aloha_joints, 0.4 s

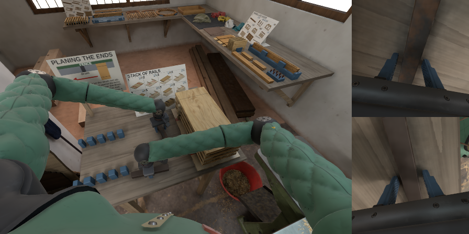R joints 62 2 -111 108 56 -80 -4, 379 238 795, 0 0 -100, -88 -48 0, 50. L joints 72 52 -108 106 67 -63 104, 658 279 796, 0 0 -100, -67 75 0, 50. Torso joints 825. Base. Head 16 49. Camera 140 28 1580, 63 18 -76, 27 -96 0
[1.254, 0.903, -1.889, 1.857, 1.173, -1.099, 1.815, 0.45, 1.090, 0.031, -1.934, 1.889, 0.976, -1.399, -0.074, 0.45, 0.825, 0.000, 0.000, 0.000, 0.278, 0.851]

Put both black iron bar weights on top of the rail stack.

[1.253, 0.903, -1.887, 1.854, 1.179, -1.098, 1.811, 0.00, 1.091, 0.031, -1.933, 1.889, 0.979, -1.400, -0.076, 0.12, 0.824, 0.000, 0.000, 0.000, 0.275, 0.849]
